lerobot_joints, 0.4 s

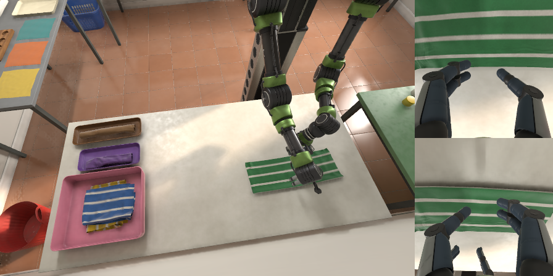R joints -6 41 47 40 -92 88, 673 -87 88, -5 0 -100, 15 -99 0, 46, tips 0 -32 146, 12 31 147, -12 31 147. L joints -27 14 90 30 -82 109, 532 -51 89, 18 5 -98, -9 -99 -7, 46, tips 0 32 146, 12 -31 147, -12 -31 147. Torso joints 682. Base. Camera 844 -563 1057, -44 6 -90, 16 99 -1
{"right_j1.pos": -6.1, "right_j2.pos": 40.8, "right_j3.pos": 46.8, "right_j4.pos": 40.1, "right_j5.pos": -91.7, "right_j6.pos": 88.1, "right_grip.pos": 36, "right_thumb_x.pos": 0.0, "right_thumb_y.pos": -32.0, "right_thumb_z.pos": 145.8, "right_index_x.pos": 11.5, "right_index_y.pos": 31.0, "right_index_z.pos": 147.0, "right_middle_x.pos": -11.5, "right_middle_y.pos": 31.0, "right_middle_z.pos": 146.9, "left_j1.pos": -27.2, "left_j2.pos": 13.6, "left_j3.pos": 90.4, "left_j4.pos": 29.9, "left_j5.pos": -81.7, "left_j6.pos": 109.4, "left_grip.pos": 37, "left_thumb_x.pos": 0.0, "left_thumb_y.pos": 32.2, "left_thumb_z.pos": 145.8, "left_index_x.pos": 11.5, "left_index_y.pos": -31.0, "left_index_z.pos": 146.8, "left_middle_x.pos": -11.5, "left_middle_y.pos": -31.2, "left_middle_z.pos": 146.5, "t1.pos": 681.7, "forward.pos": 0.0, "left.pos": 0.0, "turn_left.pos": 0.0}

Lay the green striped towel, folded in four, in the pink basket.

{"right_j1.pos": -8.3, "right_j2.pos": 38.9, "right_j3.pos": 45.3, "right_j4.pos": 39.4, "right_j5.pos": -81.1, "right_j6.pos": 90.2, "right_grip.pos": 37, "right_thumb_x.pos": 0.0, "right_thumb_y.pos": -32.3, "right_thumb_z.pos": 145.8, "right_index_x.pos": 11.5, "right_index_y.pos": 31.3, "right_index_z.pos": 147.0, "right_middle_x.pos": -11.5, "right_middle_y.pos": 31.7, "right_middle_z.pos": 146.9, "left_j1.pos": -27.2, "left_j2.pos": 15.4, "left_j3.pos": 82.2, "left_j4.pos": 31.5, "left_j5.pos": -72.5, "left_j6.pos": 114.9, "left_grip.pos": 38, "left_thumb_x.pos": 0.0, "left_thumb_y.pos": 32.0, "left_thumb_z.pos": 145.8, "left_index_x.pos": 11.5, "left_index_y.pos": -30.9, "left_index_z.pos": 146.8, "left_middle_x.pos": -11.5, "left_middle_y.pos": -31.6, "left_middle_z.pos": 146.5, "t1.pos": 681.7, "forward.pos": 0.0, "left.pos": -0.1, "turn_left.pos": 0.0}
